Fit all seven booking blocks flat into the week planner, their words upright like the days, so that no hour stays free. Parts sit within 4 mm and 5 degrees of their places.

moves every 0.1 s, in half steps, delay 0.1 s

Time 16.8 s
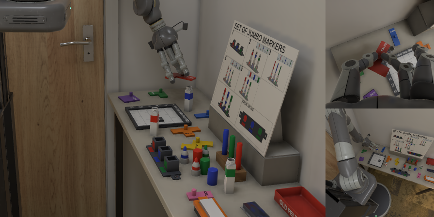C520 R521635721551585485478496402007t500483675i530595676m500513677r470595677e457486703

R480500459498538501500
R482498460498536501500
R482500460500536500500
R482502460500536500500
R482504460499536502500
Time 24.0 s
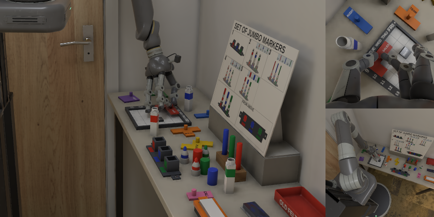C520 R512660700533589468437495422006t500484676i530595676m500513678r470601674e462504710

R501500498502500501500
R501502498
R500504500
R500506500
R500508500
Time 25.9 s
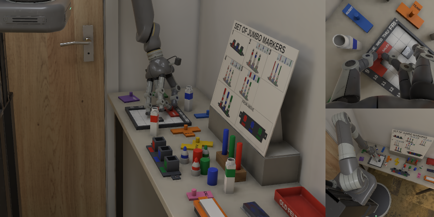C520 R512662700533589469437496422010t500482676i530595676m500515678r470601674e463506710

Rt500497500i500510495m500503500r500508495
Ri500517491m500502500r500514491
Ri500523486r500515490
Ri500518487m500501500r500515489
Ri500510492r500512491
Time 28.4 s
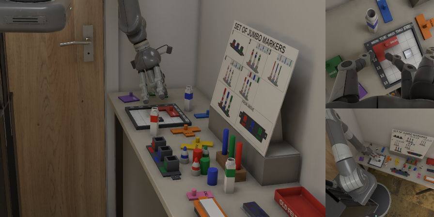C520 R502654710542590490485496401028t500473676i530622659m500524678r470624657e452495713

R477500523501464502500
R478500521501464502500
R480500521501464502500
R477500523501464502500
R477500523501464502500
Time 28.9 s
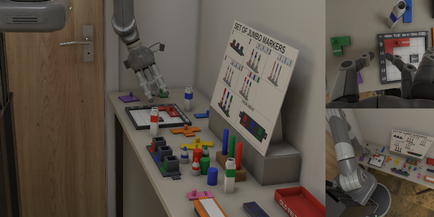C520 R496654716542590503517495401028t500473676i530622659m500524678r470624657e458493708

R478498521499466502500
R480498521499466502500
R479500523500464500500
R480500521500464500500
R478500521499464502500
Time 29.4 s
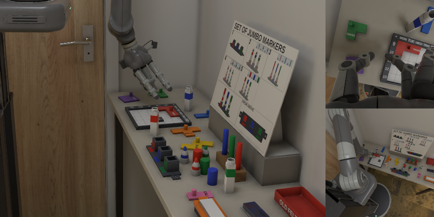C520 R490654723538591516549495413028t500473676i530622659m500524678r470624657e462492704

R479500523499464502500
R479500523499464502500
R479500523499464502500
R480500521499464502500
R480500521499466502500
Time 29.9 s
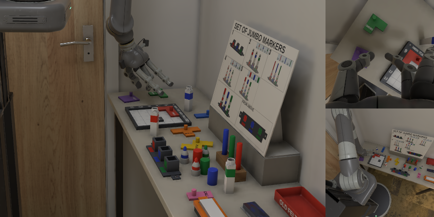C520 R484654730530592527576495435028t500473676i530622659m500524678r470624657e465492701

R479500523499466502500
R479500523499464502500
R479500523499464502500e509500490
R481498524499464502500e507500491
R481500524499464502500
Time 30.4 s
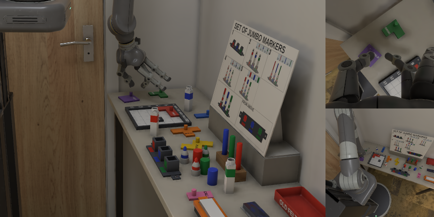C520 R478654736518592534593495465028t500473676i530622659m500524678r470624657e467492699

R481502524500466500500
R483506518500472500500
R488508513499480502500
R493512509499488502500
R497514503
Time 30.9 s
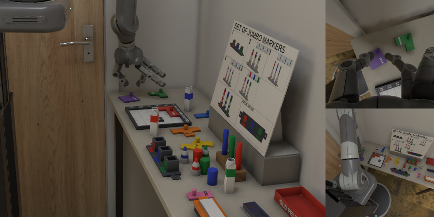C520 R473655742507593537600495494028t500473676i530622659m500524678r470624657e470495697

R500510500
R500504500
hold
hold
hold
R499504498
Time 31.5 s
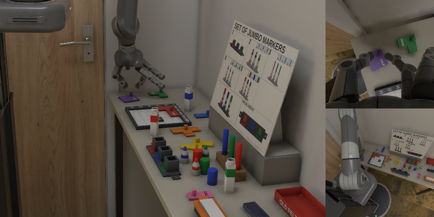C520 R473657743506593537600495495028t500473676i530622659m500524678r470624657e471496697

R499506498i500502498m500499500
R498514499t500503499i500501499m500495498r500499500
R498520499t500503500i500502498m500497500r500500499
R498524499t500504499i500502498m500495499r500499500
R500522500t500507498i500499501m500490497r500499501
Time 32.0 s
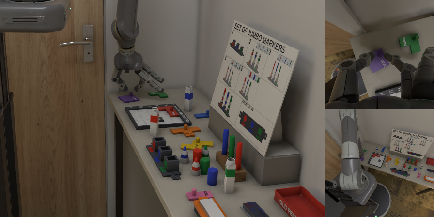C520 R472661742506593537600496495023t500475676i530621660m500521677r470620661e471499698

R500516500t500501500i500503497m500498500r500505496
R500508500t500502501i500504496m500499501
Rt500502501m500500502
R500502500t500503501m500498501r500503497
Rt500504500m500496500
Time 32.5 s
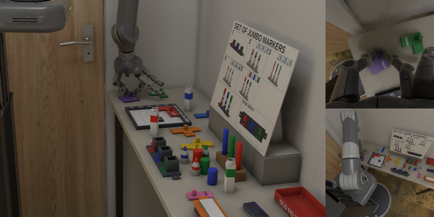C520 R472664742506593537600495495014t500479676i530620661m500517678r470623659e472503699

Rt500505500m500496500
Rt500502500m500495500
Rt500502499i500504496m500496498
Rt500506498i500501499m500490496r500500499
Rt500510496i500497502m500485493r500496503
Rt500510496i500494505r500493506
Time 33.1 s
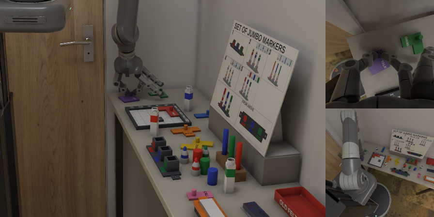C520 R473664742506593537600495495009t500482676i530619662m500514678r470619662e472503699

R501496498t500511496i500494505m500485494r500494505
R501490498i500496503r500496503
R499478498i500497502r500496503
R499466496i500497502m500484493r500497502
R507460481498502499500
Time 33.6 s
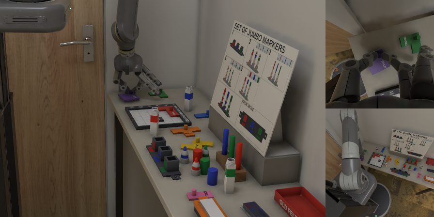C520 R472661742506593537600495495007t500483676i530610669m500514678r470610669e472501698

R513464460498504499500i500498501
R520474433500506500500
R526486412500508500500i500497502r500499501e532482443
R529494400499510502500i500496502e538490436
R531500396499510502500e542496429
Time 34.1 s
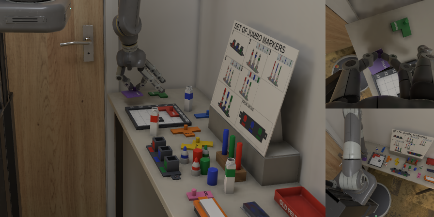C520 R477653725509593536599495489007t500483676i530607671m500514678r470608670e475492689

R531502394500508500500e542500422
R531502394499508502500i500497502r500501499e536500421
R531500396499510502500i500496502e531498417
R530500398500510500500e530498413
R529500400500508500500e524500413
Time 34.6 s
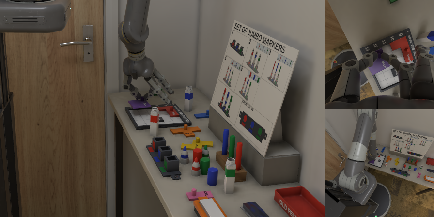C520 R487654694512593535598495479007t500483676i530600675m500514678r470603673e486491662

R528502404499508502500i500498501
R521508425498508501500
R516514448
R509518475500502500500
R504520493
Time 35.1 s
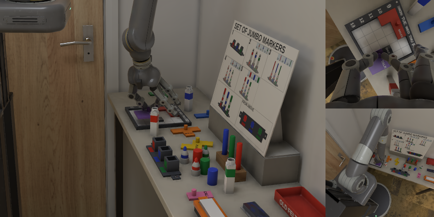C520 R492656676513593534597496474007t500483676i530598675m500514678r470603673e490494646

R500518500
R498514501
R500508500
hold
hold
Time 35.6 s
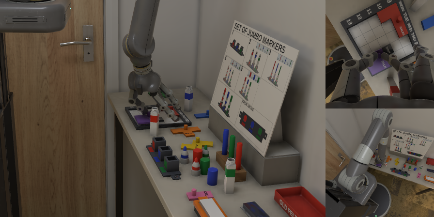C520 R492660676513593534597496474007t500483676i530598676m500514678r470603674e492497647

R500500500
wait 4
R500502500
R500504500
R500506500
R500506500
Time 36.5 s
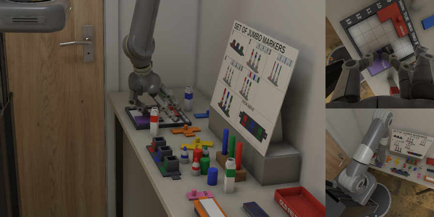C520 R492660676513593534597496474007t500483676i530598676m500514678r470603674e492498647

R500508500
R500508500
R498506499
hold
R501502498
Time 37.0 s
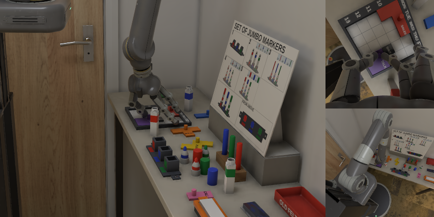C520 R492662676513593534597496474007t500483676i530598676m500514678r470603674e493500647

hold
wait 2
Rt500505498m500492497r500503498
Rt500500499m500499500r500501500
R500498500t500498500m500501500
Rt500497500m500503500
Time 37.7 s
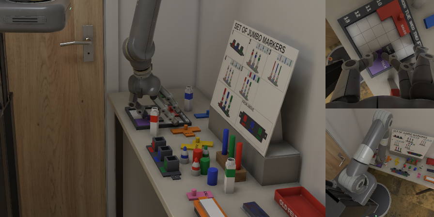C520 R492662675513593534597496474010t500481676i530598676m500515678r470603674e493500647

Rt500497500m500504500
Rt500497500i500502499m500504500
Rt500498500i500511494r500509494
Ri500516490m500502500r500514491
Ri500520487r500516488
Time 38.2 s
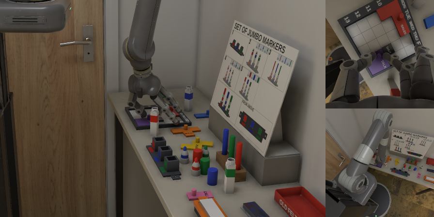C520 R492662676513593534597496474018t500478676i530603673m500519678r470607671e493500647

Ri500516488r500510492
Ri500511491r500508493
Ri500506495r500509492
Ri500504497
R498498499t500499500m500501500r500505496
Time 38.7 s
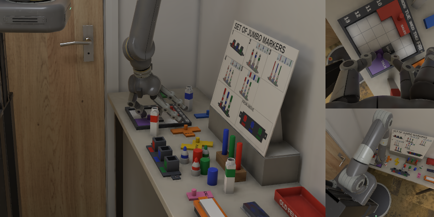C520 R492662676513593534597496474018t500478676i530624658m500520678r470620661e493500647

R498494499r500505496
R500480500t500498500m500502500
R500458500m500502500r500502498
R501438496t500496500m500504500e472436488
R502420492500504500500r500502498
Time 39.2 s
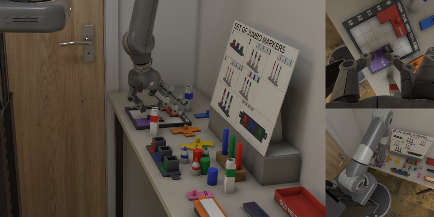C520 R492654675513593534596496474023t500476676i530623658m500522678r470623659e489491646

R506416479500510500500i500502498
R510424455502520501500
R514442435502528501500
R517464424502532501500
R518482420502536499500e484484444
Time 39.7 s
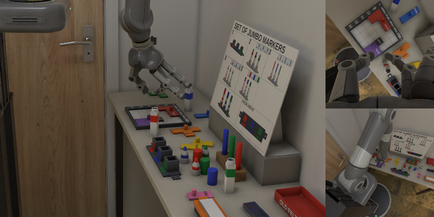C520 R495636662520593531589496455028t500473676i530623659m500524678r470623659e478473631

R518494418502538499500e490496452
R518500418502538499500e492500454
R520500418502536499500e492502454
R520500420501536498500e491502458
R518500420501538498500e490502460
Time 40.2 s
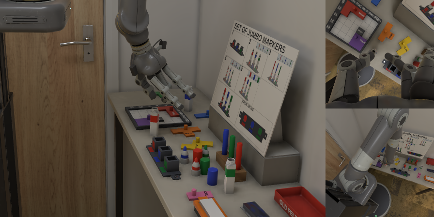C520 R500635639531592524567496426028t500473676i530623659m500524678r470623659e475473618

R518500420501536498500e490502462
R520500418501536498500e489502464
R520500420501536498500
R520500420501538498500
R517500422501538498500
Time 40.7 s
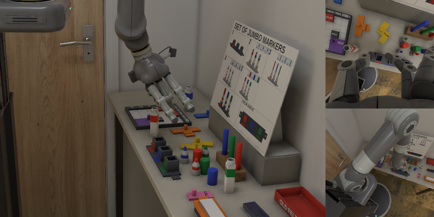C520 R506635616539591512537496407028t500473676i530623659m500524678r470623659e471473607

R519500422499536498500
R520500420499536498500
R520500420499536496500
R520500420499536496500e499506489
R520500420499538498500
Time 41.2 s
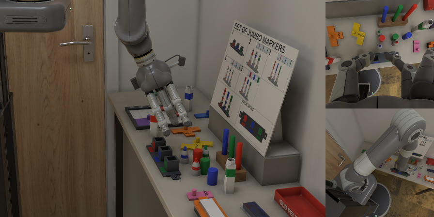C520 R510635596543590499506496400028t500473676i530623659m500524678r470623659e469474601

R521498423499538498500
R521498423499536498500
R520500420499536498500
R520500420498538499500
R522500421498536499500
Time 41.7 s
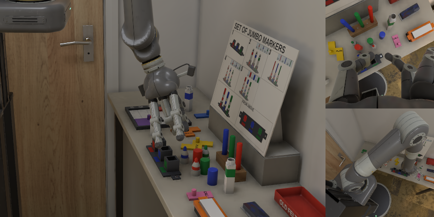C520 R516635574542589484471496405028t500473676i530623659m500524678r470623659e469476598

R523500423497536497500
R521506423497536497500
R521518425498534499500
R519540439498530499500
R514564458496522499500
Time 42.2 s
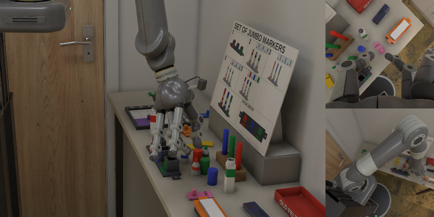C520 R522640551534589469438496421028t500473676i530623659m500524678r470623659e475485597

R507576475496512499500e545576502
R502576492e535572495
R498562499e524556496
R498536501
R499514502
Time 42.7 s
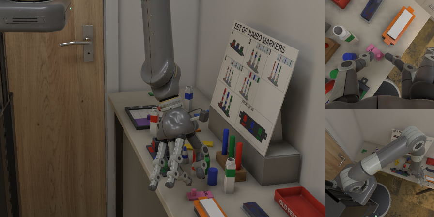C520 R523657547533588466434495425028t500473676i530623659m500524678r470623659e483502596

R499504502
hold
hold
R499502502
R499506502i500502498m500499500r500502498
R502514501t500504499i500501499m500495498r500501499
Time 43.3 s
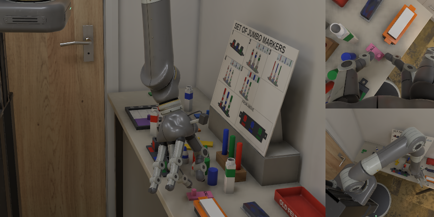C520 R523658547533588466434495425028t500473676i530623659m500524678r470623659e483503596

R502522501t500503500i500502498m500497500r500502498
R500524500t500504499i500501499m500495499r500501499
R500520500t500501500i500503497m500500501r500503497
R500514500i500504496r500504496
R500508500t500503501i500503497m500497501r500503497
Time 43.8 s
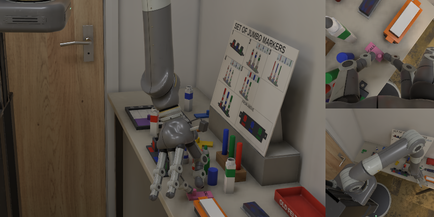C520 R523663547533588466434495425020t500477675i530621660m500520677r470621660e485507595

R500504500t500504500i500503497m500496500r500503497
R500502500t500504500m500495500
Rt500505500m500494500
Rt500505500m500495500
Rm500495500
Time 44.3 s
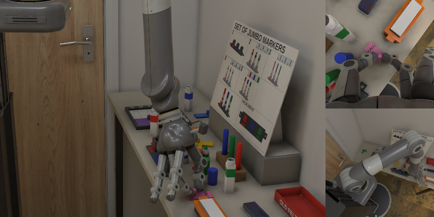C520 R523664547533588466434495425013t500480676i530621661m500516678r470621661e485508595

Rt500502499m500496498
Rt500505498i500501499m500490496r500501499
Rt500509496i500497502m500485493r500497502
Rt500510496i500493505m500484493r500494505
R500496500t500511496i500493505m500484493r500493505
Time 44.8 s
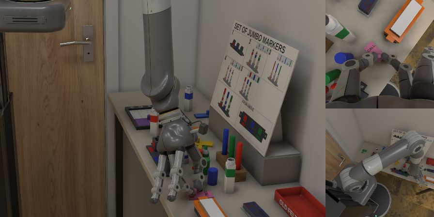C520 R523664547533588466434495425008t500482676i530616664m500513678r470616664e485508595

R500490500i500496503r500495503
R500472500i500499500r500496503
R500452500i500501499r500493504
R498430506
R496418513i500503498r500496502
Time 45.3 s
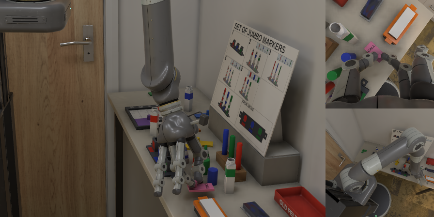C520 R523656548533588466435495425007t500483676i530604673m500513678r470607671e483503595

R490414535r500495502
R485422560502498501500r500494503
R480442582e493438571
R476464595r500494503e504456582
R474484601499498502500e507472579
